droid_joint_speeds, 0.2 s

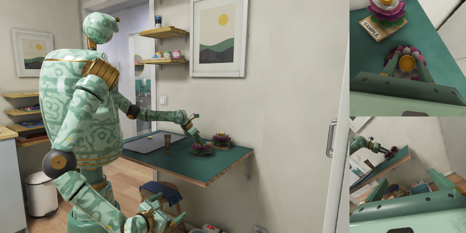R joints -32 21 14 75 -52 72 -138, 252 -361 -8, 87 48 -7, 44 -84 -32, 110. L joints 47 7 -53 67 31 -69 -120, 626 54 82, 65 -10 -76, -16 -99 -1, 51. Torso joints 429. Base. Camera -46 -1071 474, 40 90 -18, 91 -41 0

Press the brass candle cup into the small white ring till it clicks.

[0.00, 0.00, 0.00, 0.00, 0.00, 0.00, 0.00, 0.00, 0.01, 0.00, 0.00, -0.01, 0.02, -0.01, -0.01, 0.49, 0.000, 0.000, 0.000, 0.00]
